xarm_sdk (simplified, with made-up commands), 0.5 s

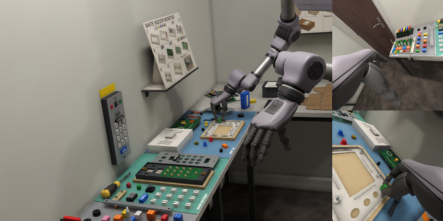R 246 -499 35, 5 1 -100, 94 -32 4, 1, tips 15 34 125, 21 56 126, 5 44 66, -12 42 58, -28 40 53. L 593 425 283, 0 0 -100, -100 0 0, 96, tips 15 12 123, 26 -105 124, 5 -106 125, -16 -106 122, -40 -102 103. Base. Camera 1113 1197 706, -31 -90 -30, -93 36 -11
right.set_servo_cartesian([245.5, -498.8, 35.3, 177.6, -1.4, 71.1])
right.set_gripper_position(6)
right.move_thumb(15.3, 34.4, 124.9)
right.move_index(21.2, 56.2, 125.9)
right.move_middle(5.0, 43.9, 65.9)
right.move_ring(-11.6, 42.0, 58.2)
right.move_little(-27.6, 39.6, 53.1)
left.set_servo_cartesian([592.5, 424.7, 282.9, -180.0, 0.0, -90.0])
left.set_gripper_position(850)
left.move_thumb(15.0, 12.0, 123.1)
left.move_index(25.9, -105.4, 124.4)
left.move_middle(5.0, -106.2, 125.3)
left.move_ring(-16.1, -106.4, 121.7)
left.move_little(-39.7, -102.0, 103.2)
base.move(0.0, 0.0, 0.0)

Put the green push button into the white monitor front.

right.set_servo_cartesian([245.7, -500.9, 34.7, 177.0, -9.2, 71.1])
right.set_gripper_position(0)
right.move_thumb(16.7, 43.3, 122.5)
right.move_index(20.3, 47.3, 122.9)
right.move_middle(5.0, 43.9, 66.7)
right.move_ring(-11.5, 41.6, 58.5)
right.move_little(-27.3, 39.2, 53.1)
left.set_servo_cartesian([592.5, 424.6, 282.8, -180.0, 0.0, -90.0])
base.move(0.1, -0.1, 0.0)
